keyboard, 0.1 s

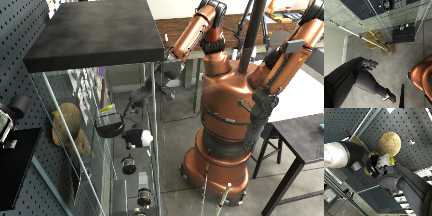R -96 536 601, -9 100 0, -98 -9 -16, 0, tips 28 66 80, 24 92 102, 4 34 54, -8 32 49. L 359 702 618, 28 86 42, 41 -50 76, 81, tips 13 10 103, 18 -89 104, 3 -89 105, -11 -90 102. Camera 962, -1 65 76, 100 2 0

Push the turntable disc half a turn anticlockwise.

R> a5 f2 s12
